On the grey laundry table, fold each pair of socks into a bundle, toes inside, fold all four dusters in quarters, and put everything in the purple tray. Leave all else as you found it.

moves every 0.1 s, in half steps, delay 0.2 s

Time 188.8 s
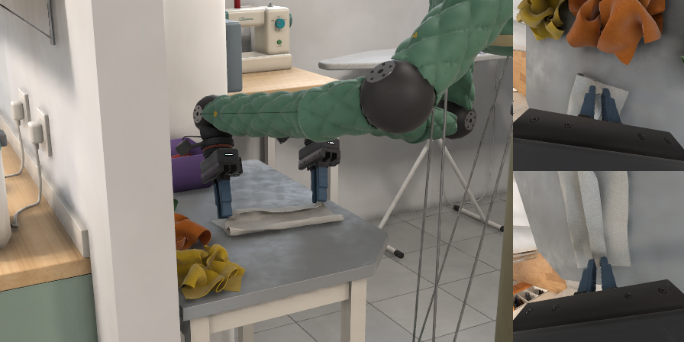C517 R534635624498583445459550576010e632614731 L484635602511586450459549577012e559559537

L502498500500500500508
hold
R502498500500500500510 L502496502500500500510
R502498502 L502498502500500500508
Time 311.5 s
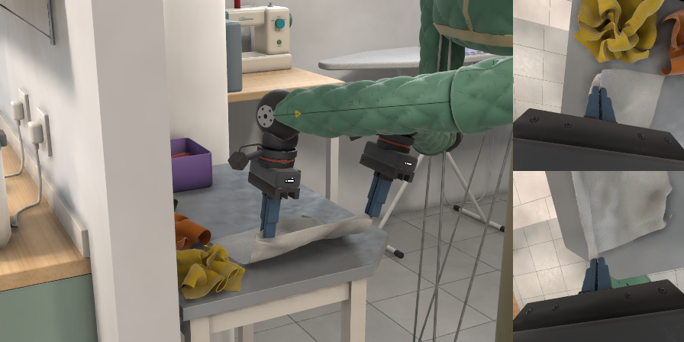C517 R555626578471595486456500590002e614614697 L505626553488599494456500590002e612541486

hold
hold
hold
hold
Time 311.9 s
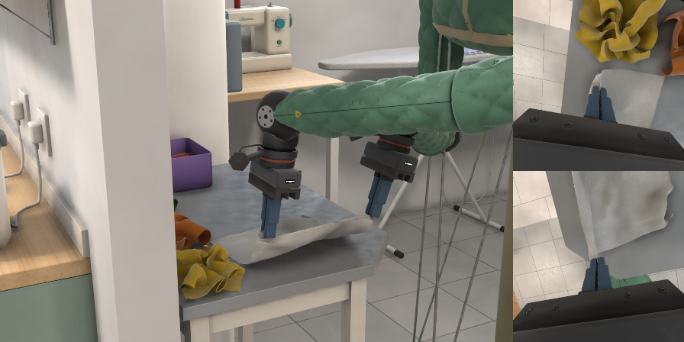C517 R555626578472595486456500590002e614614697 L506626553488599494456500590002e612541486

R498482514498498500500 L494482512
R491466526496498500500 L487464524498500504500
R485452535494500500500 L483450533
R481446539492500500500 L483444539498498504500
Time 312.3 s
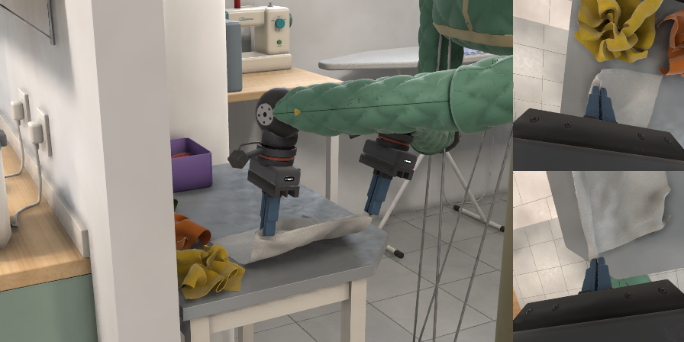C517 R554624579471595485456501590002e613614698 L505624554488599494456500590002e611541486

R479440543492500500500 L479438543498498504500
R476438545494500500500 L478436545498500504500e462492511
R476438545494500500500 L478438547498500504500e458490513
R476438547492500502500 L476436549
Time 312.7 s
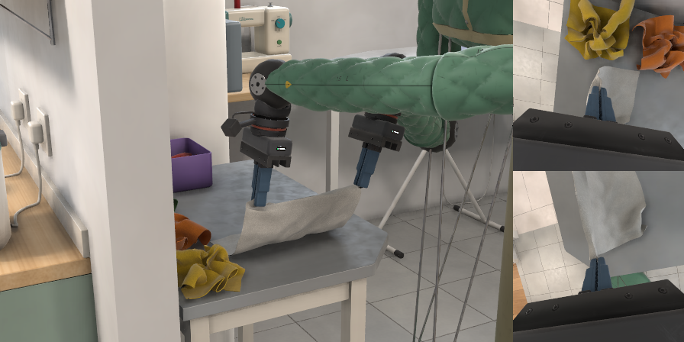C517 R550612587471594479456506589002e612615702 L501613562485599493456500590002e606540488

R474438551490502502500 L476436553498500504500
R474434555490502502500 L474432555
R472430557490500502500e473500515 L474430559498500504500
R470430561490502502500e469500515 L470426561498500504500
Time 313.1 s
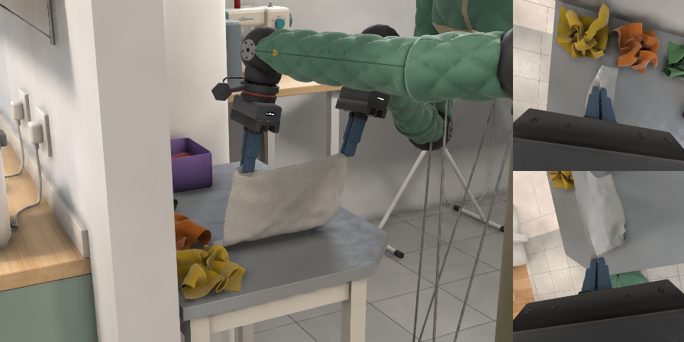C517 R544599597471592473456512589002e610615706 L495599573483598492456500590002e597539491

R470434563488502500500 L470432563498500504500
R470438563488502502500 L468438565498500504500
R470452565490500502500 L470452565498500504500e437494538
R470468563490500502500 L470468563498500504500
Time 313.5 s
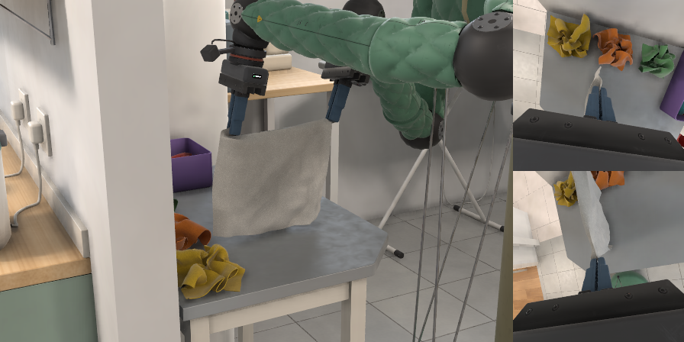C517 R537585610470589466457519588002e606615711 L489585586480598491456500590002e585537497

R470484567 L470482567
R470494569 L470492569
R468500569 L468500569
R470502565 L470502565e450508552
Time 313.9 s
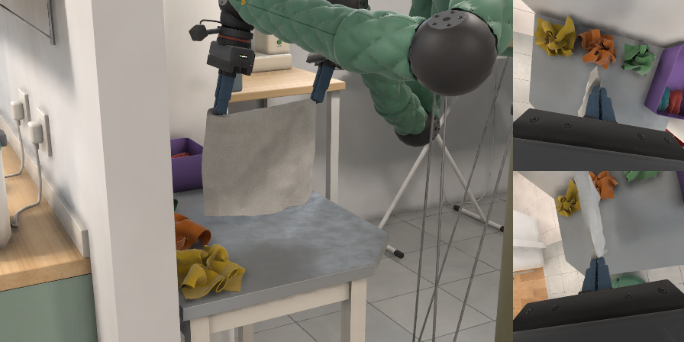C517 R531580622469587461456524587002e605616718 L483580597479597490456500590002e572537506

R478504553 L476502553e458504545
R487504536 L487502536
R500506508 L500506508
R511512484 L511510484500500502500
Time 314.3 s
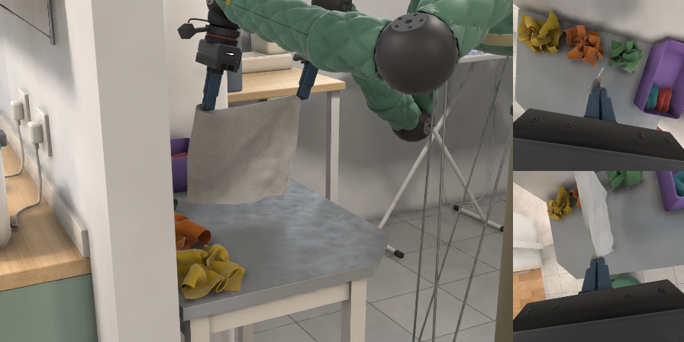C517 R524581636469587461456524587002e604615728 L475580612479597490456500590002e562539516

R521518463 L521518463
R528524449 L528524451
R530526445 L528526443
R528528447 L528528447e543500463
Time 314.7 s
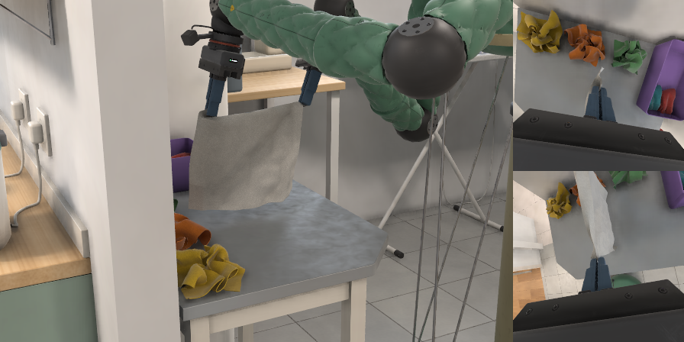C517 R526584631469587461457523587002e606615728 L478584607478597490456500590002e565541514

R528530451502500498500 L526532451500500498500e541500467
R528532455506500498500 L526532453e539502471
R526536455508500500500 L526536453500498496500e541504471
R528540455510500500500 L526540453502500496500
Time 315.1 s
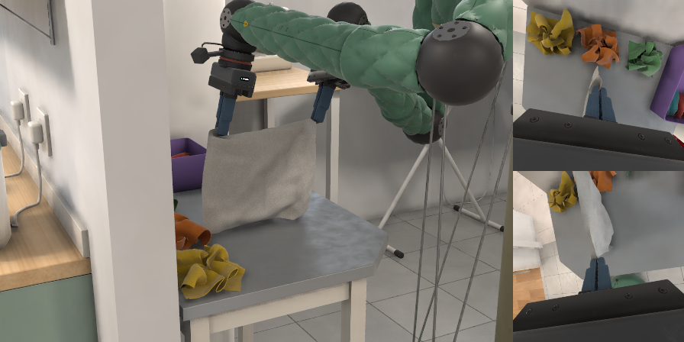C517 R532591620469587463457522587002e610616723 L484591596479597490456500590002e575541506

R528540453510498498500 L528542453
R528542453508498498500 L528540453500500498500
R530542455508500498500 L526542455500500496500
R529542457508500498500 L526542455
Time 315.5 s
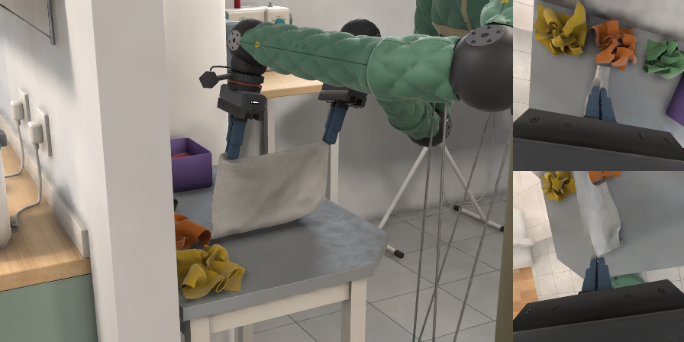C517 R537600609470590469456516588002e612616718 L489600585481598491456499590002e585542499

R530546451510500498500 L528544451502500498500
R530546449510498498500 L530546447502500498500e543498477
R532548447508498498500 L530550445502500496500e541496477
R532550447508500498500 L530552445e541498481
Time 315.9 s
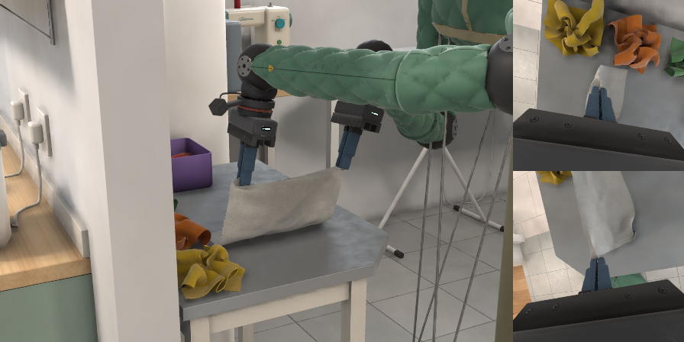C517 R543610598471592476456510589002e614616711 L495610574483598492456499590002e595543494

R530550449510500498500 L530548447500500498500
R528546451510500498500 L528544451500500498500
R525536461508500498500 L521536461500500496500
R519526471508500498500 L517528471
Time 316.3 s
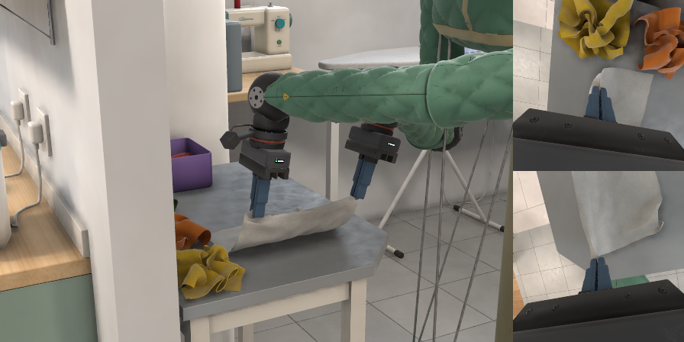C517 R549621586472594482456504590002e616615704 L501621562486599493456500590002e604542490

R510514486 L511512484
L504502496500500500500
hold
hold
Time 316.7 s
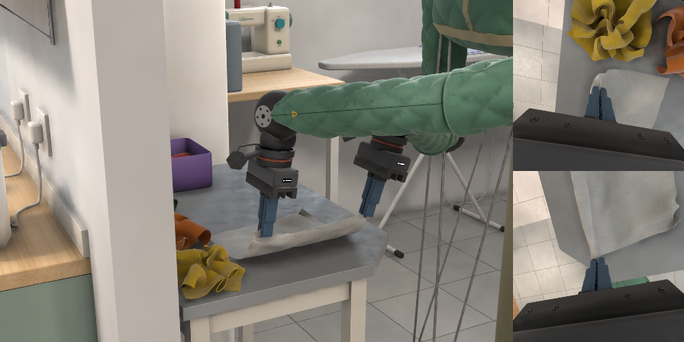C517 R553627580472595487456500590002e617614698 L504627556487599494456500590002e609542488

hold
hold
R494486512494500498500 L492486510494500498500
R483472523488500496500 L483472519488500496500
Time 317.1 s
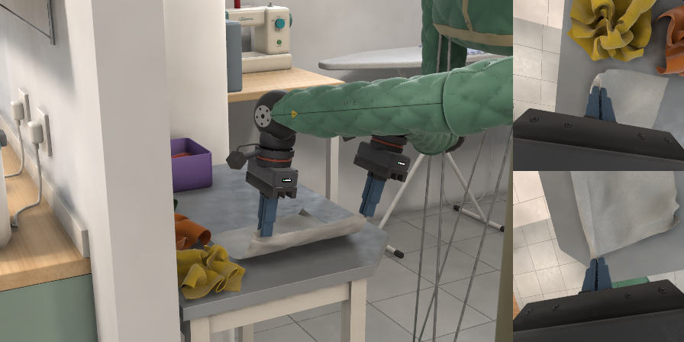C517 R553627581472595486456500590002e617614698 L504627556487599494456500590002e609542488

R473464535486500494500e487504518 L475462529484500493500
R469464539486500492500e483502517 L471460531484500493500
R469468539486500492500 L471466531484498491500
R473476533486500494500 L475476529486500492500
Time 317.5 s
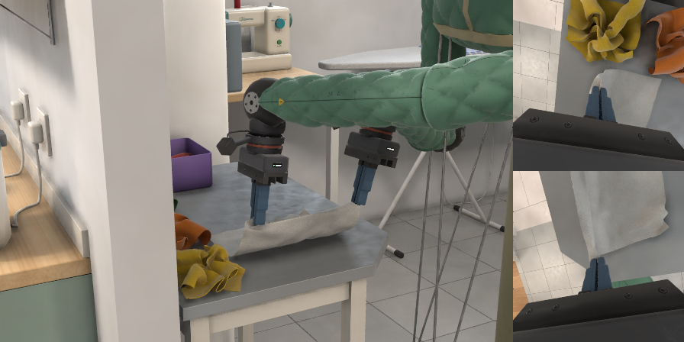C517 R548621585476595479456509589002e616615701 L500621560491599486456509589002e603542490

R475492531486500494500 L477492529484500493500
R477506527484502491500 L477504525482500493500e439508538
R479518525482502491500 L477518525482500491500e439510542
R479528525482500491500 L477526525482500491500
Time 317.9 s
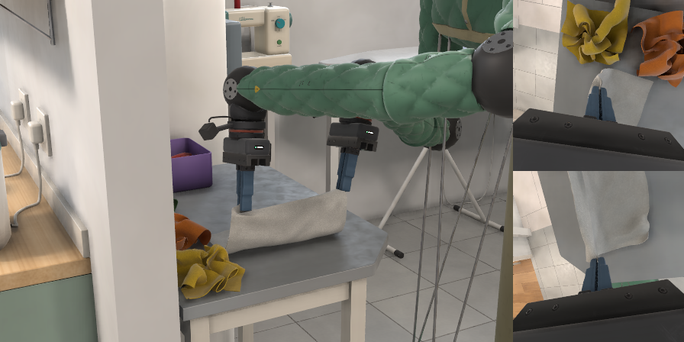C517 R542618592481593469456520588002e616615707 L494618566497597476457521588002e591543497

R481530525482500493500 L481530525482500493500
R483532527482500493500 L481530527482500493500
R485530527484500493500 L483528527484500493500
R485528528488500494500 L485526528488500494500
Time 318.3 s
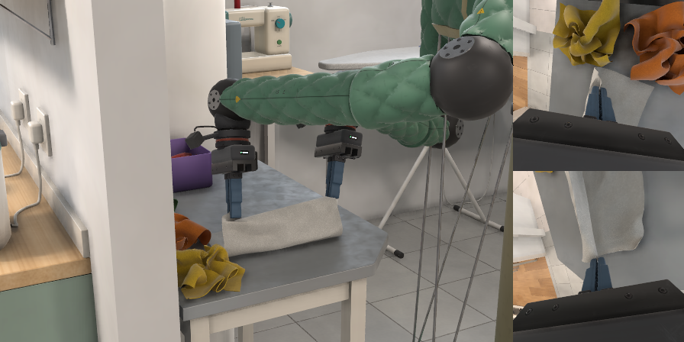C517 R537625597487589457458534584002e619616714 L489625571503593463458534584002e579546506

R485530529490500494500 L485528527488500496500
R485530529488500494500 L485528529488500496500
R489524526488500496500 L487522526488502496500
R491516520490500496500 L491516520488502496500
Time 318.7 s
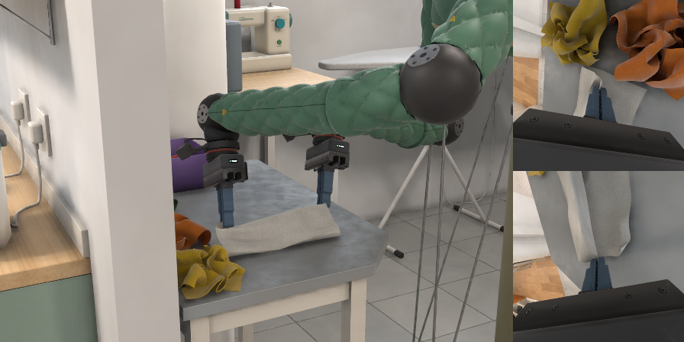C517 R533632603491586449460544581002e621616721 L486632577507589455460544580002e571550516

R498508512494500496500 L496508512
hold
hold
hold
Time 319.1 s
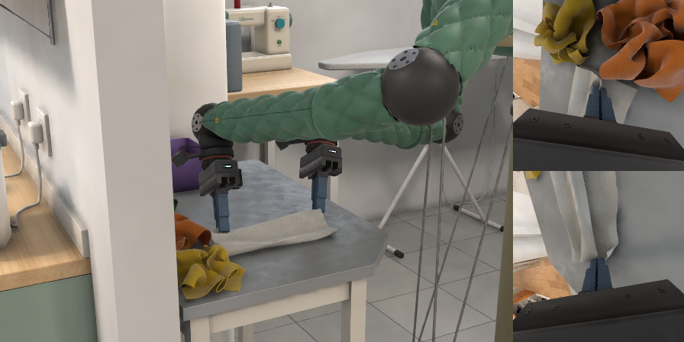C517 R532635606493583444462550578002e622616725 L484635580509586450462550578002e565553523

R500498508498500500500 L498498510498500500500
R495498516496500498500 L495500520496500498500e477500525
R493500524494500498500 L493500528494500498500
R493500526494500498500 L489500532494500498500
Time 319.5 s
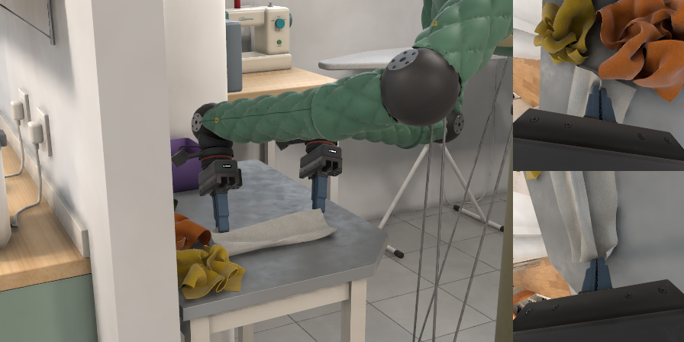C517 R532635607493582444462550578002e622616726 L483635581509586449462550578002e565553524

R495500526494500498500 L491502534494500498500
R495498524 L491500530
R495500520496500498500 L493500524496500498500
R497500516496500498500 L495500518496500498500
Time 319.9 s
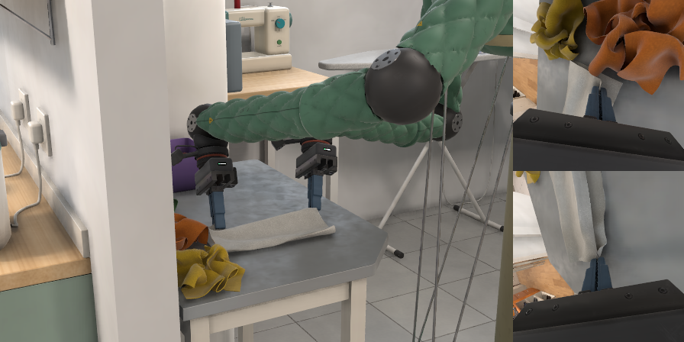C517 R530636612495580441463554576002e622615730 L481636588511583446463554576002e560554530

L498498512
hold
hold
hold
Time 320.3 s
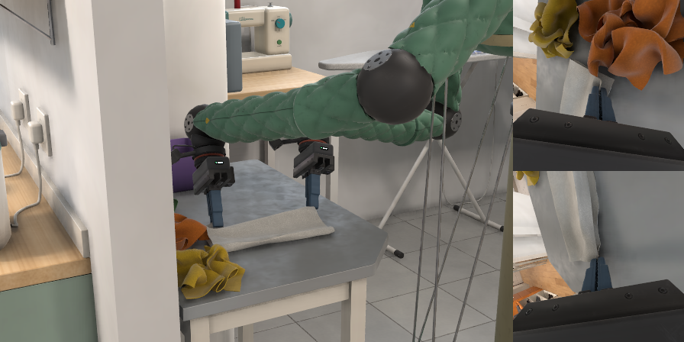C517 R529636614495579439463555575002e623615733 L480636591512582445463556575002e558555534

R502498502 L502498500
hold
hold
L502498500
R502498500
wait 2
R500498502498500500510 L500498502500500500510
R500498504498500500518 L500496504500500500518
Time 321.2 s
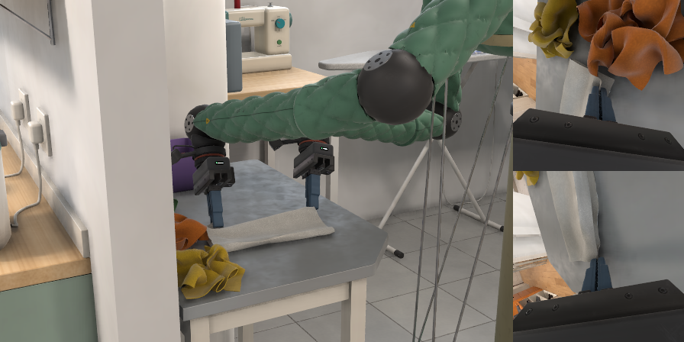C517 R529636614495579439463555575002e623615733 L480637590512582445463555575002e558555534

R500496506
R500496506 L500496504
R498496508 L498494508
R496494512 L498494512
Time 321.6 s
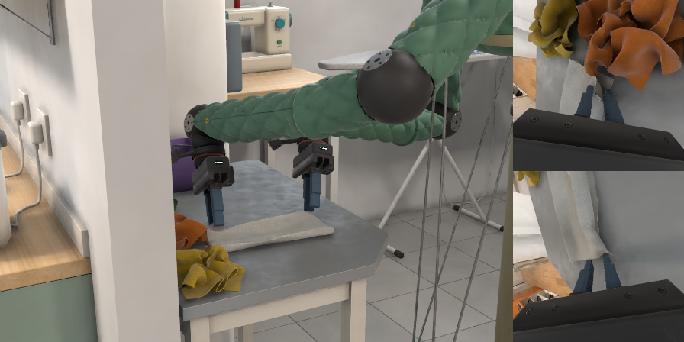C517 R529636615495579439463556574020e623615733 L480637591512583445463555575020e558555534

R493492518 L495492516
R491492522 L493492520
R491490526 L491488522
R489488528502500500500 L493488520500500500504e483492519
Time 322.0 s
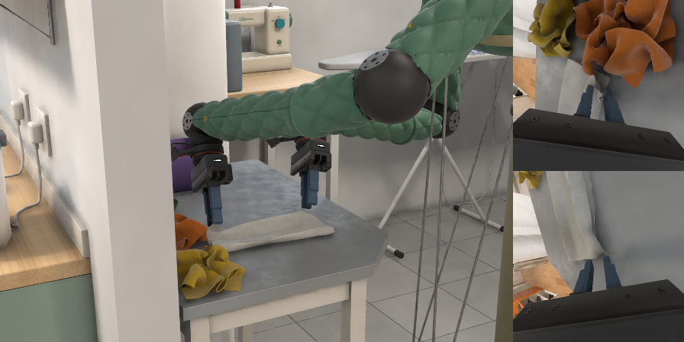C517 R527635617495579439463556574020e622615735 L479636593512583445463555575020e557555536

R489484528506500502500 L493482518506504502500
R491476528512500504503 L493474518512510502507
R493470530514500506500 L497466516514512502500
R493466532514498508504 L500462514516510505503
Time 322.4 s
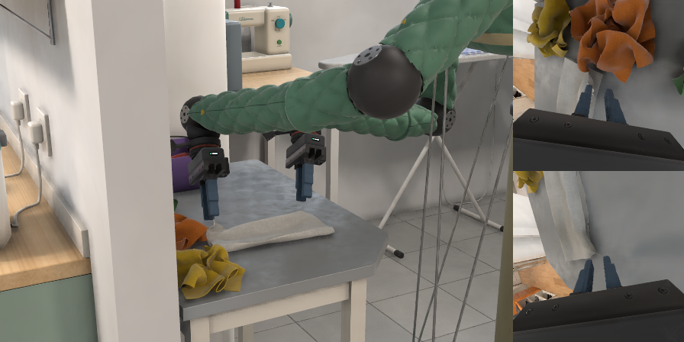C517 R525633623495581441463553576020e620614738 L477633597510584447464553577027e554553538

R491466538514498508500 L500460512516510505500
R491468542514500506500 L502458512516512503500
R490476550516500507500 L508462508514518500500
R488482558518500507500 L514464504512526498503
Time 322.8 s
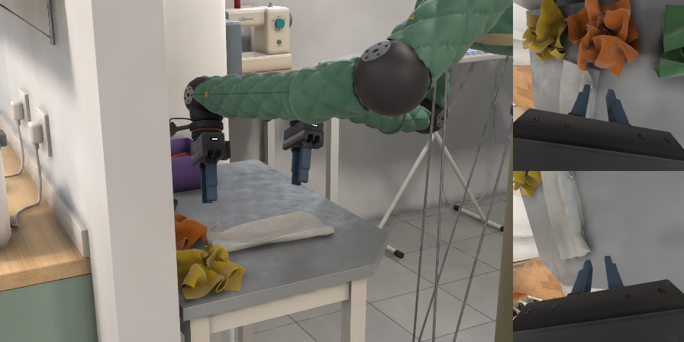C517 R523626631490586449460543581024e616613742 L476625600504590456470543585030e556551533

R486484568518500507500e477494531 L520462505512530496500
R483484575518500507500 L526460507512530496500e511476464
R485486582518500507500 L532462509512528496500e513476464
R483486589518500507500 L536464509514530496503
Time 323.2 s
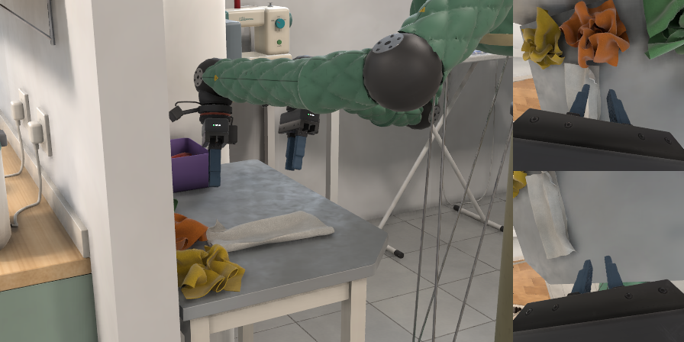C517 R519622644486591460458531585024e612612750 L479618602497594465488534593033e559548526

R483490589518500507500 L536464509514530496500
R483490585518500507500 L534466509512530496500
R485490580518500507500 L532468507512530496500
R488490570518500507500 L530472507512530494503
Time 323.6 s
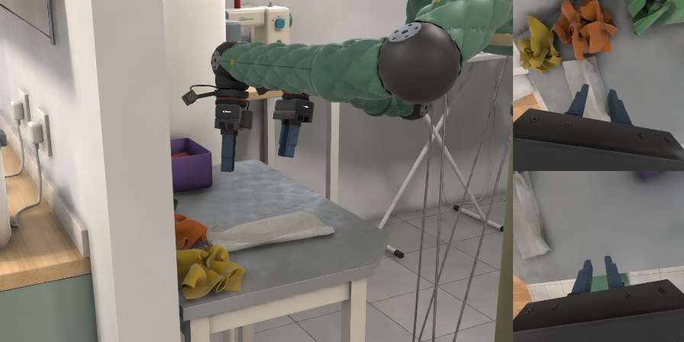C517 R516620662481594472457517588024e609608762 L486610604493597475510525596036e563543517

R490492556518500509500 L526478505512530494500
R493494542518500507500 L520484505512528496500
R495496524512500504500 L512490500508516498500
hold
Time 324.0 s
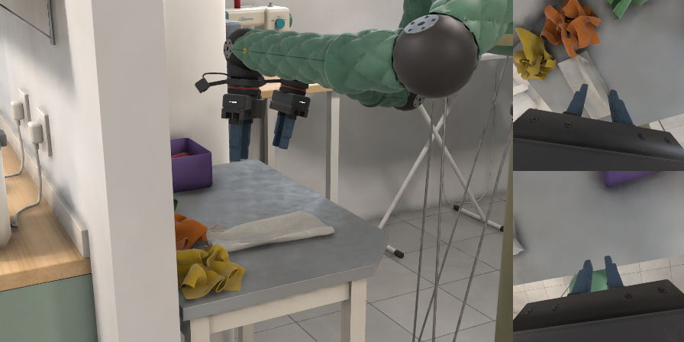C517 R513619676476596485456503590024e607604773 L492605605492599486532516593039e568540511

hold
L502498500500500500500
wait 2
R504496498
hold
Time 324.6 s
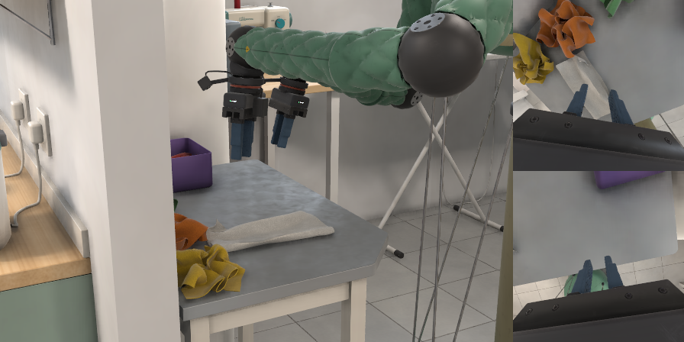C517 R512618678475596488456500590024e606603775 L492605605492599488536514592039e569539509

hold
hold
L518504499502512498500
L534510497502524496500
L546514496502528496500e519494481
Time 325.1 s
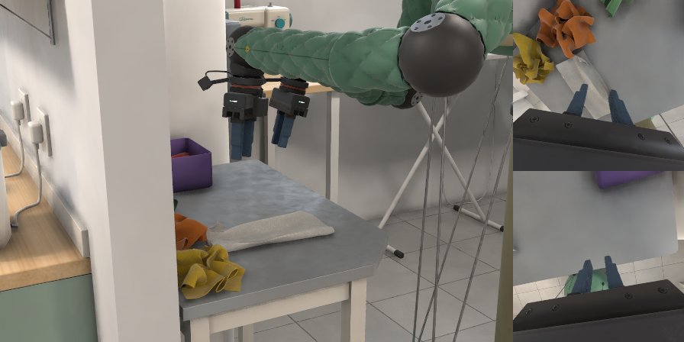C517 R512618678475596488456500590024e606603775 L492605605492599488536514592039e569539509

L554516494504528496500e523494479
L558520492504528494500e529498477
L562522492504528494500e531500477
L562522494504528496500
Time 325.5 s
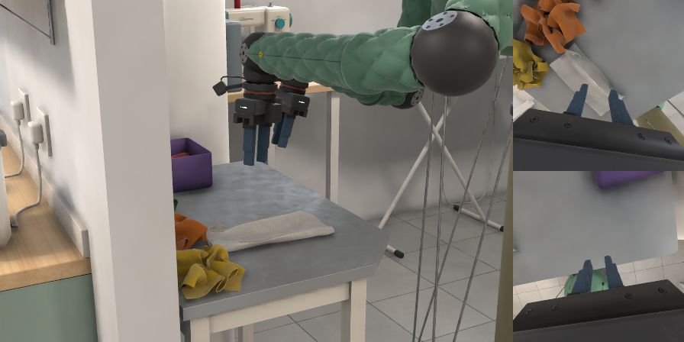C517 R512618678475596488456500590024e606603775 L501608604493599492553511584039e574538505

R502498500 L562526494502528496500
L558526496502528494500
R502498500 L556528496504528494500
L548528496504526496500
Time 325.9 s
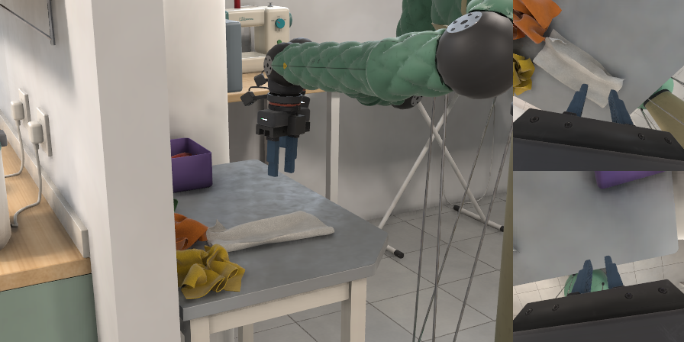C517 R512618678475596488456500590024e606603775 L514614603495600496570507571039e581538499

L540532495502526496500
L532534499502520496500
L526538499502512498500
L524542497500510498500
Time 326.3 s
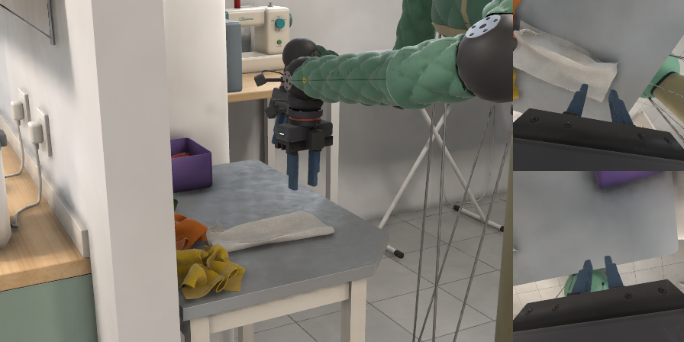C517 R512618678475596488456500590024e606603775 L524620602498600499583503555039e587539496

L522546499500510498500e504512504
L516546499500508498500e500510506
L510540500500508500500
L506534500
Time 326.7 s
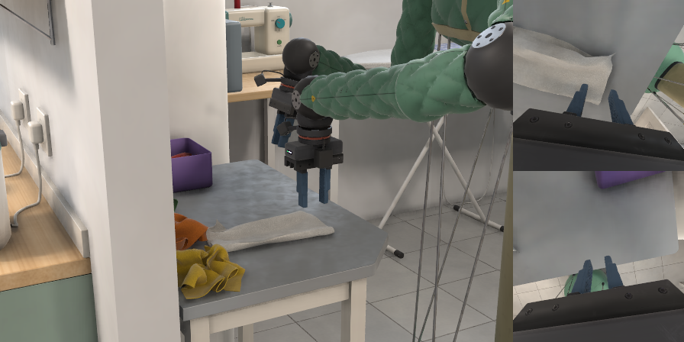C517 R512618678475596488456500590024e606603775 L529630601500600500588501548039e589541496

L504530500
L502522502
L502516502
hold
